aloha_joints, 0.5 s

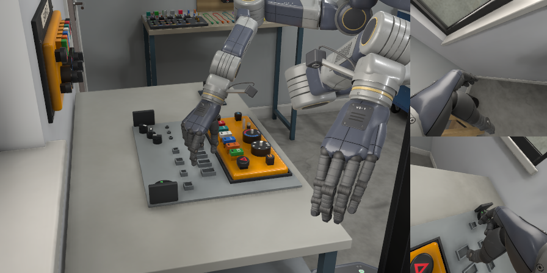R joints 22 90 -107 80 75 -39 29, 569 -5 84, -1 0 -100, 78 63 -1, 43, tips 15 7 124, 16 86 125, 7 43 74, -10 40 66, -22 39 59. L joints -1 83 58 91 -58 -93 -35, 473 506 282, 0 0 -100, -73 -68 0, 96, tips 15 12 123, 21 -106 124, 4 -106 125, -13 -107 122, -28 -104 102. Torso joints 605. Base. Camera 785 1051 673, -18 -88 -45, -98 21 -1
[-0.024, 1.449, 1.006, 1.593, -1.016, -1.622, -0.614, 1.00, 0.015, 0.012, 0.123, 0.021, -0.106, 0.124, 0.004, -0.106, 0.125, -0.013, -0.107, 0.122, -0.028, -0.104, 0.102, 0.388, 1.566, -1.865, 1.398, 1.315, -0.686, 0.507, 0.44, 0.015, 0.007, 0.124, 0.016, 0.086, 0.125, 0.007, 0.043, 0.074, -0.010, 0.040, 0.066, -0.022, 0.039, 0.059, 0.605, 0.000, 0.000, 0.000]

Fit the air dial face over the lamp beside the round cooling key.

[-0.023, 1.438, 1.004, 1.597, -1.006, -1.624, -0.613, 1.00, 0.015, 0.012, 0.123, 0.021, -0.106, 0.124, 0.004, -0.106, 0.125, -0.013, -0.107, 0.122, -0.028, -0.104, 0.102, 0.004, 1.488, -1.855, 0.827, 1.230, -0.795, 0.815, 0.44, 0.015, 0.006, 0.124, 0.015, 0.086, 0.125, 0.007, 0.043, 0.073, -0.010, 0.040, 0.066, -0.021, 0.039, 0.059, 0.608, 0.000, 0.000, 0.000]
